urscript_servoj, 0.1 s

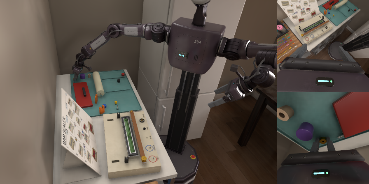R joints 65 82 -146 42 -5 26 -18, 203 -845 900, 11 -30 -95, 94 35 0, 24. L joints 138 66 -126 102 -63 54 48, 468 216 1288, -2 -67 -74, -100 3 0, 110. Torso joints 877. Base. Camera 1320 236 1830, -75 -34 -57, -46 89 6
servoj([1.1368, 1.4307, -2.5436, 0.7371, -0.0865, 0.4522, -0.3174]) # right
rq_move(198) # right
servoj([2.4067, 1.1440, -2.2007, 1.7830, -1.0933, 0.9372, 0.8443]) # left
rq_move(0) # left
set_torso([0.877])
set_base([0.000, 0.000, 0.0000])

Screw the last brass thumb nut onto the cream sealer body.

servoj([1.1575, 1.4403, -2.5438, 0.7497, -0.1028, 0.4386, -0.3285]) # right
rq_move(212) # right
set_base([0.000, 0.000, 0.0001])
